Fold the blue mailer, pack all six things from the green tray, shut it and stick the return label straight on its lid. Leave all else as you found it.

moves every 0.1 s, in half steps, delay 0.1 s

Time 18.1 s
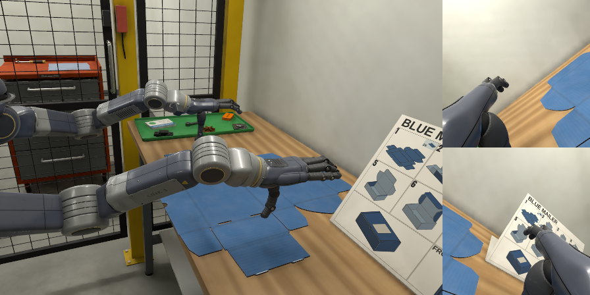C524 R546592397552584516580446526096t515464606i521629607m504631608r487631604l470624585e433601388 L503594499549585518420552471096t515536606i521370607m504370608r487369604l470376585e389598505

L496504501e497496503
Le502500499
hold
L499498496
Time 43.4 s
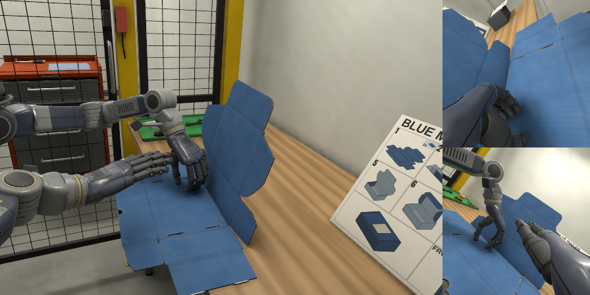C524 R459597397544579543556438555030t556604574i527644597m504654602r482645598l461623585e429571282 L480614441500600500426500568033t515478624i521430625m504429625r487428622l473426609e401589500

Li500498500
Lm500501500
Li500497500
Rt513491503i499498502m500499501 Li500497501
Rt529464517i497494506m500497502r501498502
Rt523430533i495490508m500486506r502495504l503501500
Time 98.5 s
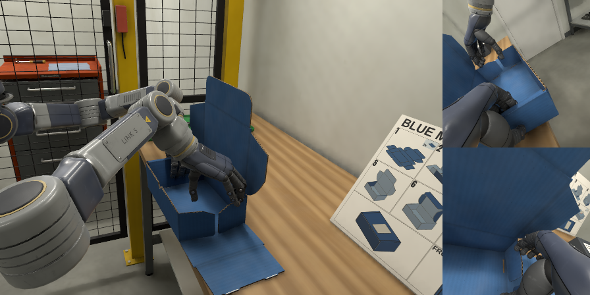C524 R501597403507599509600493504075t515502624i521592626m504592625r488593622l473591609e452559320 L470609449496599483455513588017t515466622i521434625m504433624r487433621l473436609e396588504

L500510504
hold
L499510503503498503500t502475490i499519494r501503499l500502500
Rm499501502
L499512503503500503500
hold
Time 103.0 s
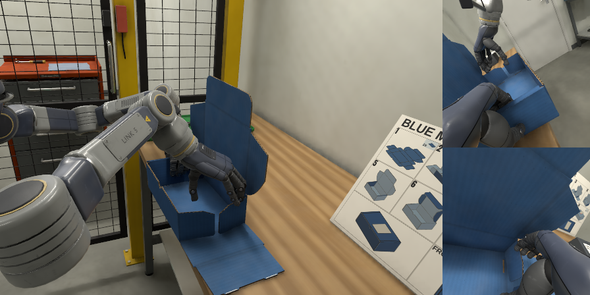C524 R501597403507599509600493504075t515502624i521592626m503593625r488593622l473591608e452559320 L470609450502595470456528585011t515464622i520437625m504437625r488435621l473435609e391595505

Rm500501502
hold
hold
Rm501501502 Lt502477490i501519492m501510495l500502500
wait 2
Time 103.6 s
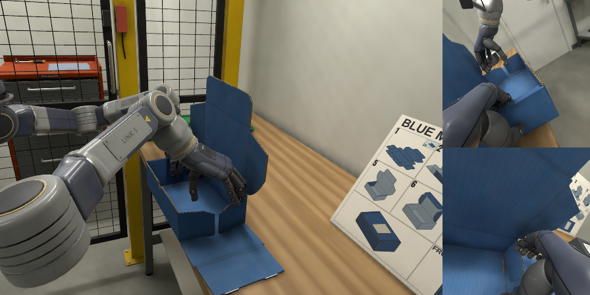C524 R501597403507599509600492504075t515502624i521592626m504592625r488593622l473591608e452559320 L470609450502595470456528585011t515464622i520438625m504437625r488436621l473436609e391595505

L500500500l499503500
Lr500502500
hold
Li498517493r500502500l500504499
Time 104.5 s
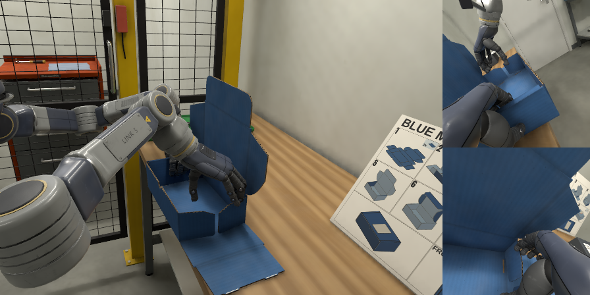C524 R501597403507599509600493504075t515502624i521592626m504592625r488593622l473591608e452559320 L470609450502596470456527586010t515463622i521439625m504438624r488437621l473437609e391595505

hold
L501500502496498500500
Rm499502503
L500498500497498497500
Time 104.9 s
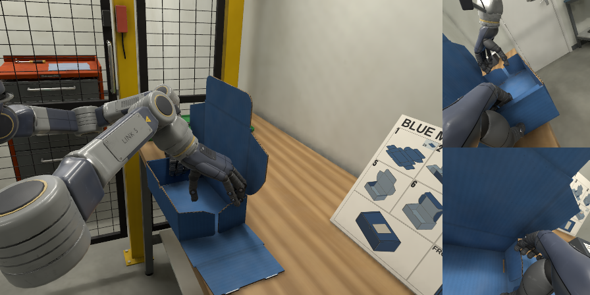C524 R501597403507599509600493504075t515502624i521592626m504592624r488593622l473591608e452559320 L470609450502595469456529585009t515463622i521440625m504439624r488438621l473438609e391596505

L500498500497500497500
hold
L500500500496500500500t501479491l500502500
hold
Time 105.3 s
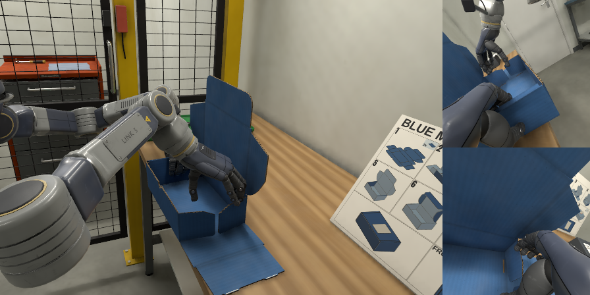C524 R501597403507599509600493504076t515502624i521592626m503593625r488593622l473591608e452559320 L470609450504595468457531585008t516463622i521440625m504439624r488438620l473437609e391597505

Rm500501502 L500500500497498499500
Lt501478491i499518493m500509497l501503499
Rm501501502
L502498499
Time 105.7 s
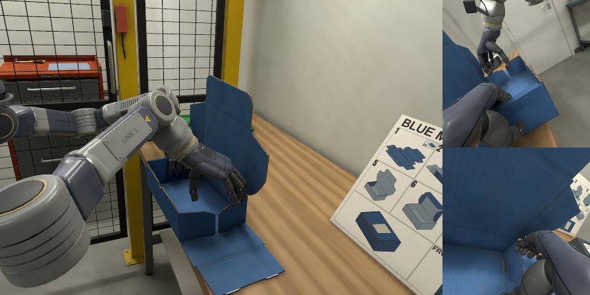C524 R501597403507599509600493504076t515502624i521592626m504593625r488593622l473591608e452559320 L470609450504594466457532584004t515461622i521442624m504442623r488440620l473438609e390598505

L502500499500500500500t501478491i499516493m500507497r500501500
L502504499508500503500
L503508497515498507500
L504512494518498508500
Rm500500502 L504516494519500510500e515472499
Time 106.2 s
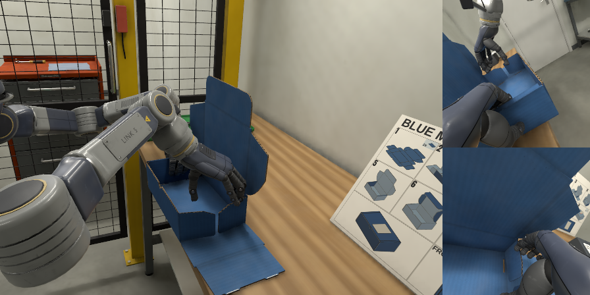C524 R501597403507599509600493504076t515502624i521592626m504593625r488593622l473591608e452559320 L470609450502596471456526586004t515461622i521443624m504442623r488440620l473439608e391595505

L504520494519500510500e516470498
L504526494519500512500
L504530494519500512500t504473487i499515494m500506498r500501500l499499501
L504534494519500512500
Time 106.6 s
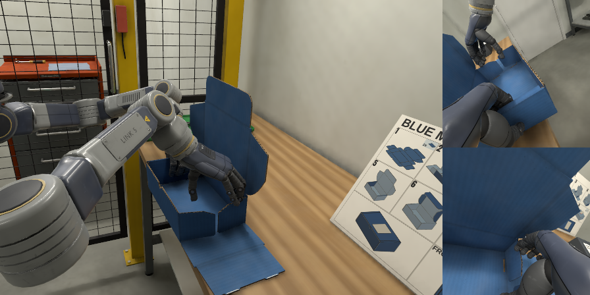C524 R500597403507599509600493504076t515502624i521592626m504593625r488593622l473591608e452559321 L470610450496599484454512588003t515461622i521443624m504443623r488441620l474440608e395588505

L504538494519500512500
Rm499499502 L504540494519500512500
Rm499499502 L504538494519500512500r500501500l500502500
Rm499498502 L504536494519500512500
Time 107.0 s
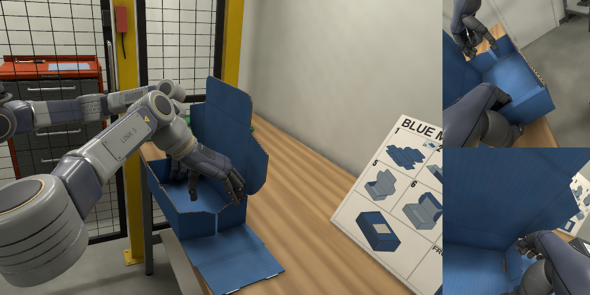C524 R500597403507599509600493504076t515502624i521592626m504593625r488593622l473591608e452559321 L470612450489599497454497589003t516461622i519443624m503442623r488441620l473439609e399583503

L502530495514500510500
hold
Lm501505499r500501500l500502500
hold
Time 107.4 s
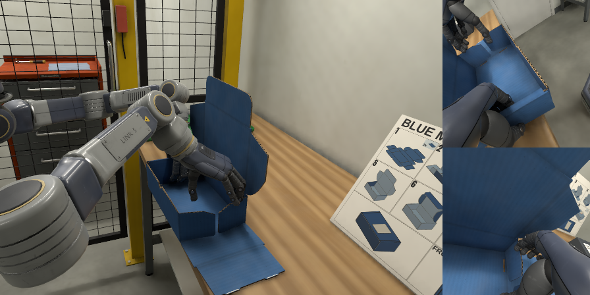C524 R500597403507599509600493504076t515502624i521592626m504593625r488593622l473592608e452559321 L470613449484599506454487588003t516463623i519445623m504444623r488442620l473441609e403580501

R500518500m500497501
R501498504 L501522497
R502476506 L499516498r500502500l500502500
R502454506e497474514 L499512498
R499444498501498502500t500502500i500498499m500499499r500498500l500501500 L499508498
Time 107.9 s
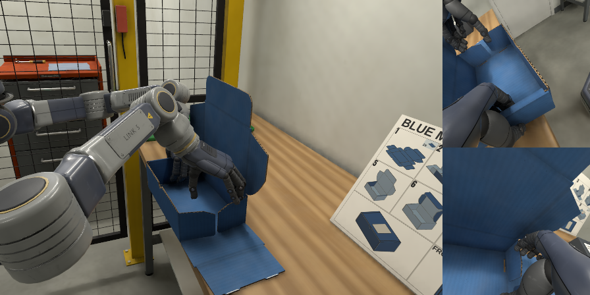C524 R501595404504600509600495504075t515502624i521592626m504591626r488593622l473592608e452558322 L471613449483598506454487588004t516463623i519445623m504444623r488442620l473443609e403580500

R493464481500486496500t500506500i500499500 L499508498
R490488463501474491500t500503500i500498500m500498499r500497500l500499500 L499508498r500503499
R489498453502468489500t500506500i500497500r500497500 L496508495500502500500
R486500452501466487500t500511500i500492500m500496500r500496500l500497501 L492508495500504500500
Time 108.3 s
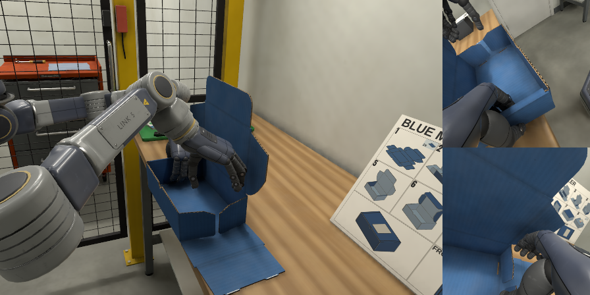C524 R500588400506599510599493514069t515506624i521591625m504590625r488591622l473592608e449556316 L471613449483598507454486588004t516463623i519445623m504443623r488443621l472444609e403580500

R487500454501468487500t500502500i500499500m500499500e470526426 L487508494e496498501
R487500456502468489500t500508500i500496500m500496500r500496500l500497501e467528431 L485508493501504502500
R486500456502468489500t500496500i500499500m500498500 L485508493
R486500456501468487500t500499500i500497500m500496500r500496500l500497500 L487508494501504502500
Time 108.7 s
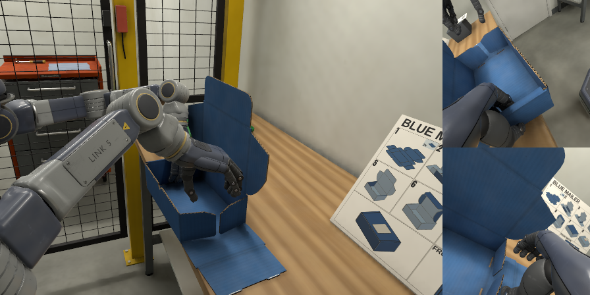C524 R498588390513598513591483538060t515512624i521586626m504587625r488587622l473589609e443561300 L469613448484598507456487589004t516463623i519444624m504443624r487444621l472444609e402579501

R487500456501468487500i500498500 L487508494501504502500
R487500456502466489500t500501500i500497500m500496500r500497500l500497500 L485508493501504502500
R487500454502466489500t500507500i500497500m500499500 Li501516494m500506498
R488500457502470489500t500502500i500498500m500498500e466544466 L493508498500502500500
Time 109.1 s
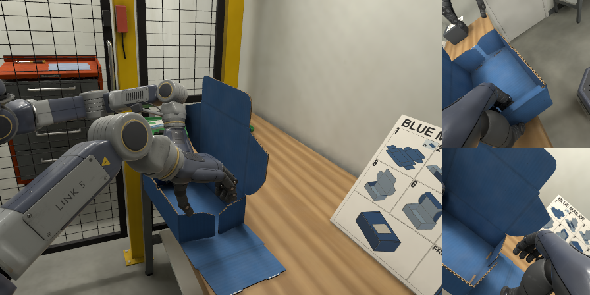C524 R495587381519597518576474559057t515511624i521583625m504583625r488583622l473585609e435571288 L467613447484598507458486590004t516462623i519444624m504444623r487444620l472444609e401579501

R493500475502482493500t500508500i500496500m500497500e477522479
Rt500498500i499500500m500499500e493506494
R498502501i500501500
L494508502
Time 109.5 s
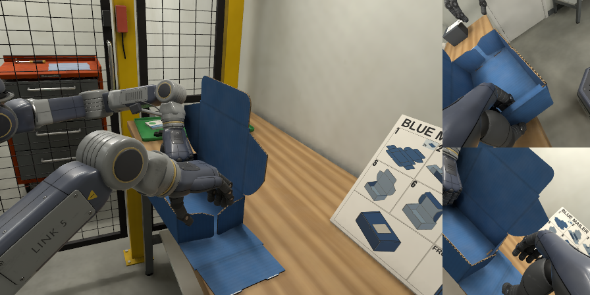C524 R494587375521595523566469569048t515517624i521579625m504580625r488582622l473584609e430577283 L467613447484599507459487590003t518463623i522444624m504444624r488445620l472444609e401579502

R505500502t500502500i500497500m500497500r500496500l500497500
R539508507498506501500t500508499i500496499m500498499l500496500
R577518511496514501500t500503500i500497500m500497500r500497500l500499500
R594522516497518503500t500504500i500495500m500495500r500495500l500497500
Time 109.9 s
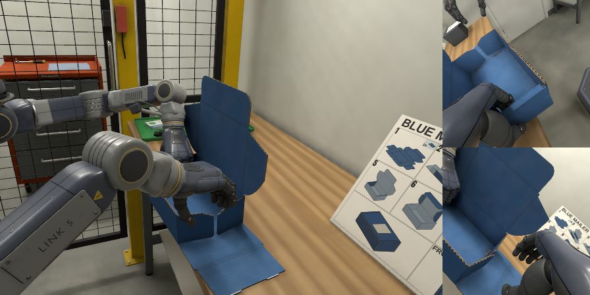C524 R497588375521595522567470568047t515516624i521578625m504579625r488579622l473581610e432577285 L467613447484599507459487590003t518463623i522444624m504444624r488445620l472444609e401579502

R596522515497518503500t500503500r500495500l500492500e548490553
R596520515496516501500i500495500m500495500r500495500l500491500e543486557 Lt501472486i498517492r500500501
R594522518498516501500t500503500i500495500m500495500r500495500l500497500e542494561
R583534526502512495500t500503500m500495500r500496500l500497500e538510556
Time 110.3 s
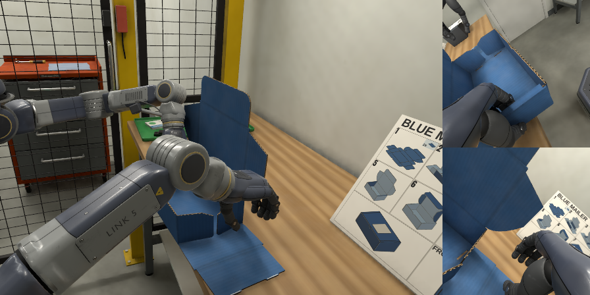C524 R519593378521596517576474560038t515521624i521573625m504574625r488574622l473574610e442575296 L467613447484599507459487590003t518463623i523444624m504444624r488445620l472444609e401580502

R573544534505506490500t500503500i500497500m500497500r500497500e527528550 Lt500472486r501503499
R558548536507502489500t500505500i500497500e524536547
R546550532505500492500t501513497i500493498m500497499e517534540
R524548519503500492500t500502500i500499500m500499500
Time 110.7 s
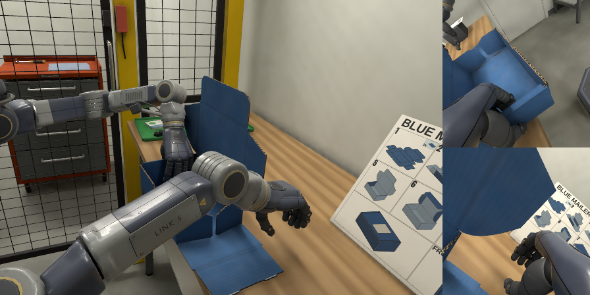C524 R535602385525595518578469555030t515524624i521569625m504569625r488570622l473572610e448579307 L467613447484599507459487590003t519463623i524444624m504445624r488445621l472444609e401580502

R507542506t500497500i500502500m500501500
R497540499i500504501
R497536497t500496501
R491522493500504500500
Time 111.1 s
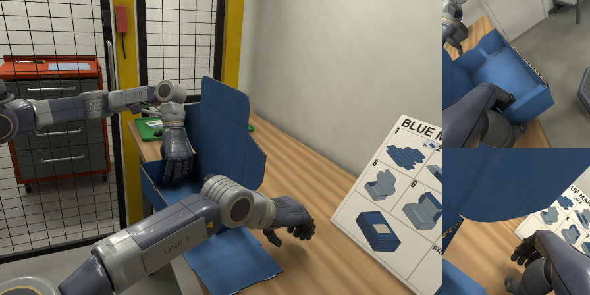C524 R539612388528594520577466554028t515526624i521568625m504569625r488570622l473571610e449585309 L467613447484599507459487590003t519463623i524445624m504445624r488446621l472444609e401580502

R482514486500506500500 Lt499472486i496518492m501505497
R478510481501508502500t499495501m500499500 L501508502
R477508479499508503500t499491502e489494476 L503508503
R477506479498508501500t499488502 L503508503t498471486i493518491m500504498r500501500
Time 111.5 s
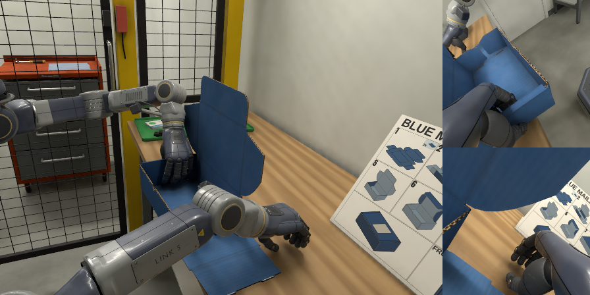C524 R536614385529594519578465551022t516533623i521569625m504570625r488570622l473571610e447587306 L467613447484599507459487590003t520464623i526445624m505445623r488446621l472444609e401580502

R479506478498508501500t498487502 L506508504
R480508480499508503500t498486502 L508508505i493519490
R482502481499508503500t498486502 L508508503
R489474487t498485502 L505510502i496518491r500503499
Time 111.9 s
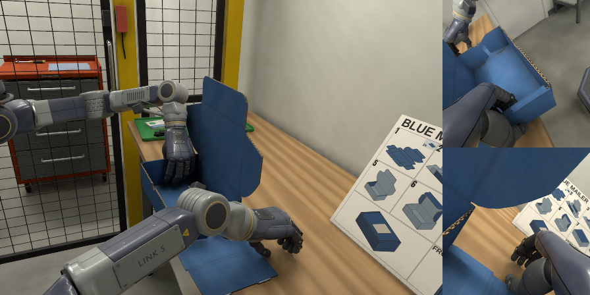C524 R531614381530594517582465546024t515530623i521569625m504569625r488570622l473571610e444586300 L469613448484598507459487590004t518464623i522445624m505445623r488445621l472444609e403579501

R496444495500500500500t499484502i500502500m500502500r500502500l500502500 L503514501i499516493
R484432491501494497500t500493501e494466485 L501518502i501514494
R464442479499490498500t501501499i500505500m500505500r500505500l500505500 L499520503i502513495
R447454469502486499500t501505499 L496524501t503471486
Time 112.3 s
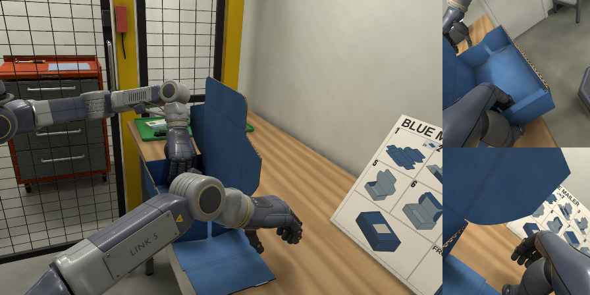C524 R529604379530594517581465546041t514514625i521570625m504570625r488571622l473573610e443581298 L470613448484599507459487590004t516464623i522446624m505444623r488444622l472444609e403580500

R438462466502484499500t501502499i500505500m500505500r500505500l500505500 L498526501
R435466463501484497500i500504500m500504500l500504500 L498526501
R438468466501484497500e454502453
R462480478502490499500
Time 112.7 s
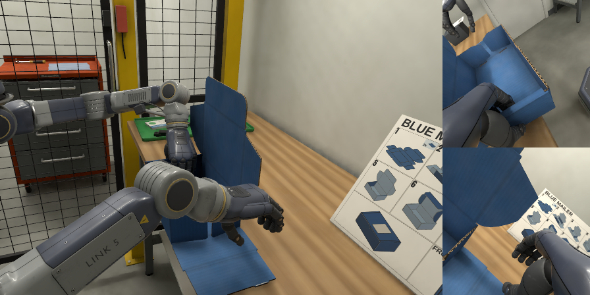C524 R516595371530593521575463555043t515517624i521576625m504576625r488577622l473578610e435581288 L470613448485599507459487590004t516464623i520446624m505445623r488445621l472444609e403580500

hold
hold
hold
hold
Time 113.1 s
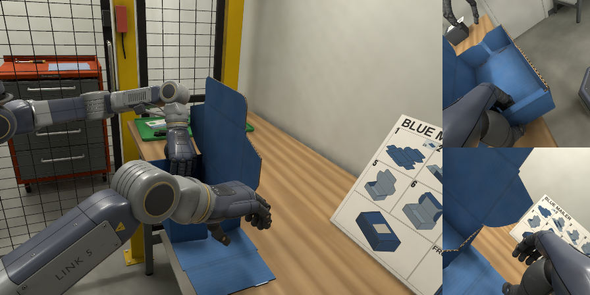C524 R512592369530593523573462558045t515517624i521577625m504577625r488577622l473579610e431581284 L470613448485599507459487590004t516464623i520446623m505445623r488445621l472444609e403580500

hold
hold
R503500501
hold
R501500502
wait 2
R493498498500494500500 L499516503496500501500t501484494i500506497m500502499r500502499
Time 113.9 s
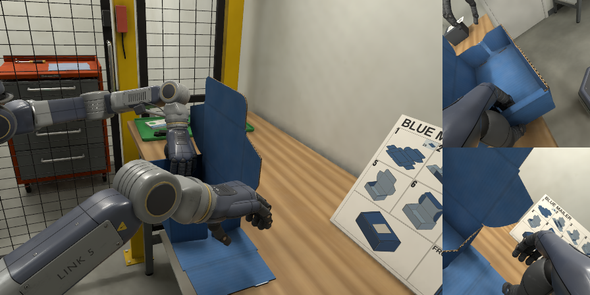C524 R512592369530593523573462558045t515517624i521577625m504577625r488577622l473579610e431581284 L470613448485599507459487590004t516464623i520446623m505445623r488445621l472444609e403580500

R485496499502488499500 L499508503491500499500t500501500i500501500m500501500r500501500
R482494498502488499500 L499508503t500501500i500499500m500499500r500498500l500498500
R480494497502488499500 L499508503497498499500t500502500i500497500m500497500r500497500l500497500
R478494498502488499500 Lt500502500i500496500m500495500r500495500l500495500
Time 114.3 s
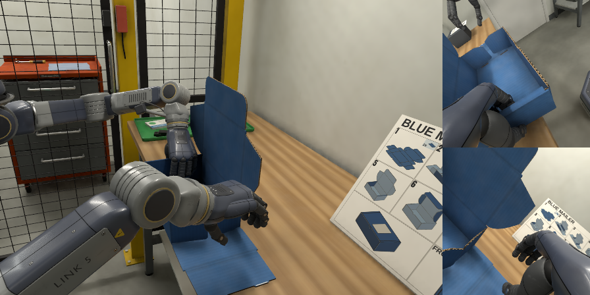C524 R510592368528592526569462562045t515517624i521577625m504577625r488577622l473579610e430583283 L470614448485599503459491591007t516467624i521445624m505445623r488445621l472444609e402582501

R478494498501488497500 Lt499506500i500493501m500492501r500491500l500493500
R480496497499488498500 Li500491502m500492502r500490500l500492500
R480496497502488499500 L497500497t499505501i500492501m499493502l500492500
R480496497502488499500 L496494489505494496500t499511501i500485501m499484502r500482500l500488500
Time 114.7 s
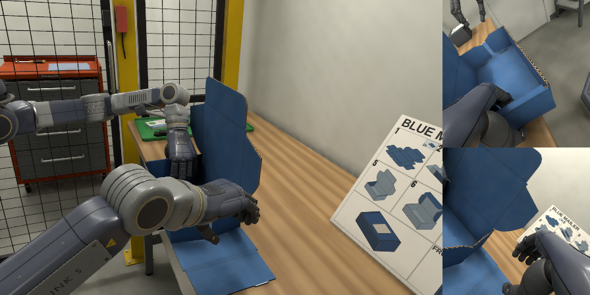C524 R505591368527592529562460568045t515517624i521577625m504577625r488577622l473579610e428585282 L470614448486599503459491591018t516471624i521438624m505438623r488437621l472436609e402582501

R481496496502488499500 L497490480508488493500t500504500i500491500m499489502r500493501l500494500
R481494496502488499500e495504498 L495486476510484492500t500510500i500488500m500485501r500490500l500489500e500476504
R480494497502488499500 L495486476510484492500t500502500i500498500m500498500r500501500l500496500
R480496497500488500500 L497496480510486492500t500511500i500491500m500493500r500492500l500489500
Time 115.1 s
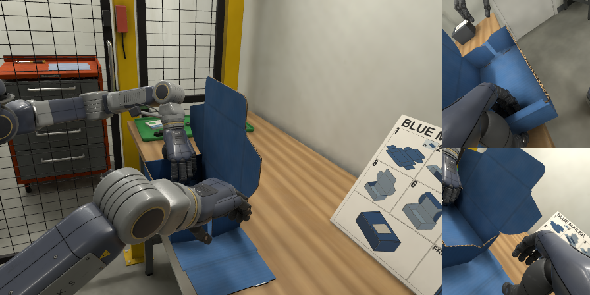C524 R501590367525591533556459572045t515517624i521577625m504577625r488577622l473579610e426588281 L470612444489599507451489587039t515479624i521426625m504424625r488424622l472426609e401579502

R480496499500488500500 L497508486506490493500t500517500i500486500m500488500r500485500l500486499
R480496499502488499500 L497522493503494497500t500525499i500481500m500481500r500483500l500483497
R482496498501488497500 L497534497t501523498i500486500m500486500r500486500
R489496500 L497532499t501516498i500489500m500489500l500494497
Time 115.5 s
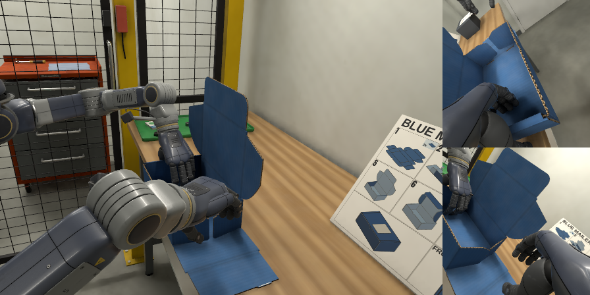C524 R497589367522591535548458577045t515517624i521577625m504577625r488577622l473579610e425590281 L470613441493599511444487582069t515498624i521414625m504413625r488410622l472408608e400578502

Lt501509498i501486499m500491500
Lt500497501i501484499m500491500
Lt500492502i502482498m500492500
Li501499499m500503500r500506500l500502501
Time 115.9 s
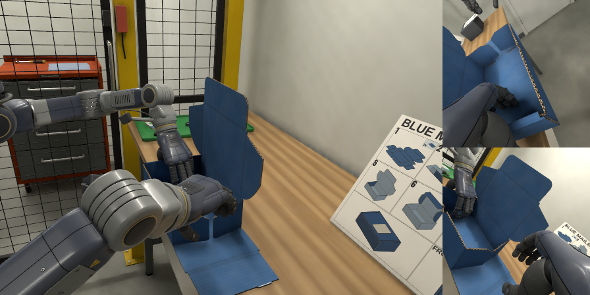C524 R496588367522591536546458578045t515517624i521577625m504577625r488577622l473579610e425591281 L470613441495600508443491582088t516511623i520414627m504403625r488403622l473406607e399580503

Lt500492502i500502499m500508500r500511500l500506502
R501502497 Lt500499500i500500499m500507500
R501502497 Lt500495502i500503500m500509501r500509500l500508501
hold
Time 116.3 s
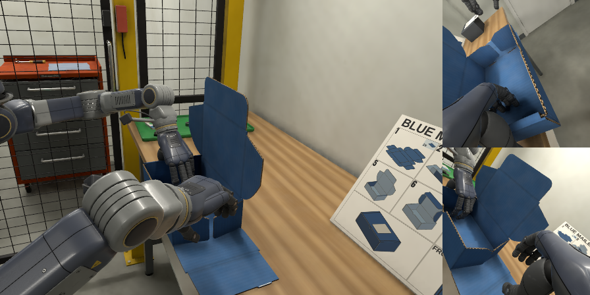C524 R496589367522591536546458578045t515517624i521577625m504577625r488577622l473579610e425591281 L470613441496600507443492582083t515507624i521416625m504403624r488412622l473411609e399580503

hold
Lt500493502i500503500
R501500497501500502500 Lt500495501i500503500
Lt500497501i500502500m500505501
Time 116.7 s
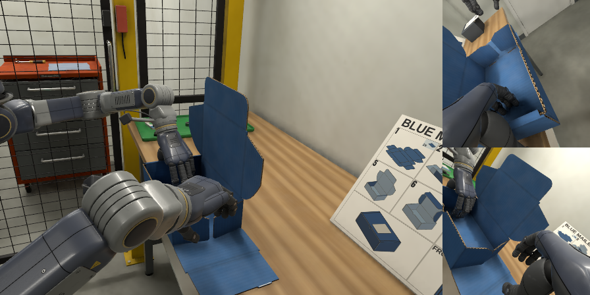C524 R496589367522591536546458578045t515517624i521577625m504577625r488577622l473579610e425591281 L470613441496600507443492582084t515510624i521414625m504406624r488417622l473416609e399580503

R499510492506496498500 Lt500498501
R491528482517488494500 Lt500499501m500504501
R486540473524482491500i500499500m500499500l500499500 Lt501495502
R486544469527480492500 L497528499
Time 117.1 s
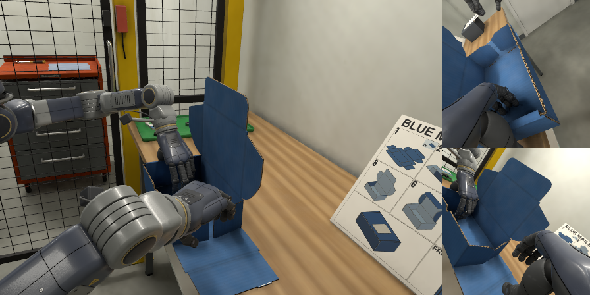C524 R495591365522588542542453577045t515517624i521577625m504577625r488577622l473579610e423597281 L470613441496600507444492582088t514514622i521414625m504407624r488417622l473416609e399580503

R486544469525480493500t500501500r500499500e462578519
R485544471524480491500e465568522 Lt500494502
R486544473526482490500t500503500i500499500e469562527 Lt500493502i500503500
R486544473527482492500t500507499i500496500m500498500 Lt500494502i500502501
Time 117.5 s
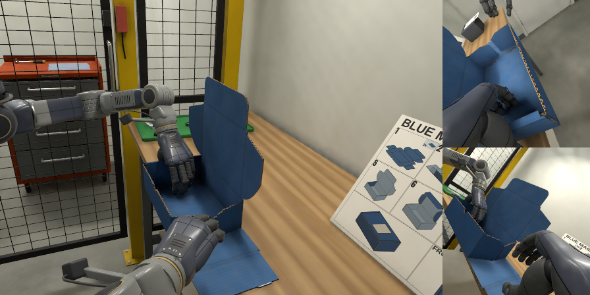C524 R491600359520576562527435572044t515517624i521576625m504576625r488577622l472579610e414615285 L470613441496600507444492582085t515512623i521415625m504407624r488417622l473416609e399580503

R488546473525480493500t500502500i500499500m500499500r500499500l500499500
R488546473524480491500t500499500 Lm500505501
R490536480519484493500 Lt501492502i500503500
R495516491509492496500 Lt501492502i500504500
